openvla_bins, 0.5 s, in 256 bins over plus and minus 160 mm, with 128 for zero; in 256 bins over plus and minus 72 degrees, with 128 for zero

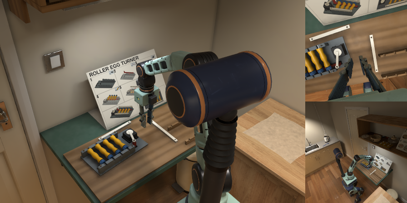R -28 92 1435, -1 81 59, 75 -38 54, 25. Camera 1030, 1 -81 -59

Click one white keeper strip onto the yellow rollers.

177 127 175 128 130 129 47
